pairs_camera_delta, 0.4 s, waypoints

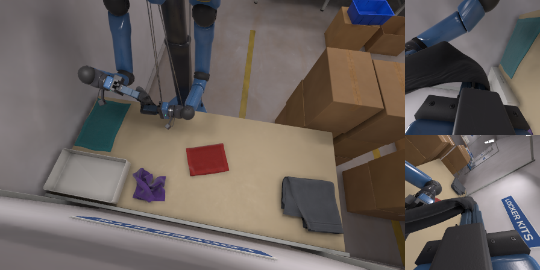R -281 -171 822, 93 38 2, 3 -2 -100, 6. L -300 -140 1024, -99 -10 4, -1 44 90, 9. Base. Camera 1186, 0 -42 -91

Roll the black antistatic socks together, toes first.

R: position x=-6 y=+63 z=+8 rotation rx=+13.5 ry=+5.7 rz=+0.5 grip=-2 | L: position x=+0 y=-1 z=+0 rotation rx=+0.0 ry=-0.1 rz=+0.1 grip=-3 | base forward=+0 left=+0 turn_left=+0.0
